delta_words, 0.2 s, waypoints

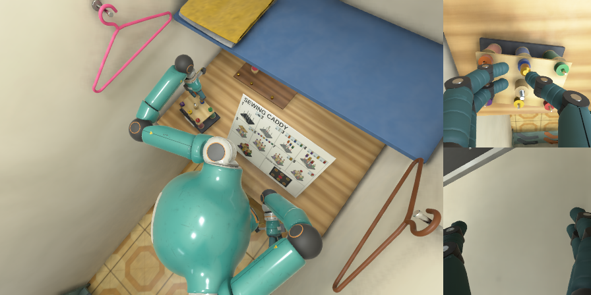R 88 964 -159, 6 1 -100, 36 93 3, 126, tips 0 -75 146, 12 74 147, -12 74 147. L -234 941 556, 1 100 0, 70 -1 -71, 21, tips 0 19 146, 12 -18 147, -12 -19 146. Base. Camera 1073, -12 95 29, 99 13 0

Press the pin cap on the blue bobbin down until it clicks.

R right 0 L left 5 down 8 away 5 tipaway 0 open 1t500500500i500500500m500500500 B500500500
